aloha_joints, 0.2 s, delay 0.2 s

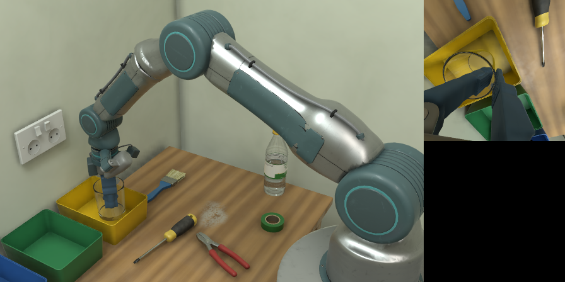R joints -38 61 74 -3 42 -50, 568 416 95, 5 0 -100, -100 0 -5, 5. Torso joints 216. Camera -552 428 900, 84 -21 -50, -24 -97 0
[-0.670, 1.066, 1.293, -0.044, 0.741, -0.869, 0.06, 0.216]

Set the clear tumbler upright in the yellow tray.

[-0.673, 1.109, 1.281, -0.060, 0.705, -0.863, 0.00, 0.217]
